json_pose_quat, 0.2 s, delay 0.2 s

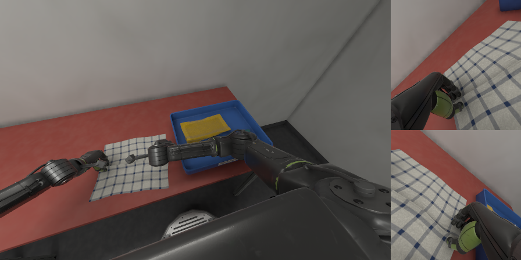R 438 40 15, 0 1 -100, 100 -9 0, 28, tips 15 18 124, 21 61 125, 4 61 125, -13 57 122, -28 58 109. L 465 305 15, 0 1 -100, -100 9 0, 11, tips 15 -30 124, 21 -56 126, 4 -57 125, -12 -53 122, -28 -59 109. Base. Camera 94 -21 609, 60 -19 -78, -30 -96 0
{"right": {"position": [0.438, 0.040, 0.015], "rotation": [0.002, -0.737, -0.676, -0.004], "gripper": 0.028, "thumb": [0.015, 0.018, 0.124], "index": [0.021, 0.061, 0.125], "middle": [0.004, 0.061, 0.125], "ring": [-0.013, 0.057, 0.122], "little": [-0.028, 0.058, 0.109]}, "left": {"position": [0.465, 0.305, 0.015], "rotation": [0.003, -0.674, 0.739, 0.001], "gripper": 0.011, "thumb": [0.015, -0.030, 0.124], "index": [0.021, -0.056, 0.126], "middle": [0.004, -0.057, 0.125], "ring": [-0.012, -0.053, 0.122], "little": [-0.028, -0.059, 0.109]}, "base": [0.000, 0.000, 0.000]}

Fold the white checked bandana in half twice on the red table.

{"right": {"position": [0.430, 0.040, 0.010], "rotation": [0.004, -0.737, -0.676, 0.002], "gripper": 0.023, "thumb": [0.015, 0.017, 0.124], "index": [0.021, 0.054, 0.125], "middle": [0.004, 0.055, 0.125], "ring": [-0.013, 0.048, 0.122], "little": [-0.028, 0.050, 0.109]}, "left": {"position": [0.457, 0.306, 0.010], "rotation": [-0.001, -0.674, 0.738, 0.007], "gripper": 0.000, "thumb": [0.015, -0.038, 0.125], "index": [0.021, -0.054, 0.125], "middle": [0.004, -0.049, 0.126], "ring": [-0.012, -0.048, 0.122], "little": [-0.028, -0.050, 0.110]}}
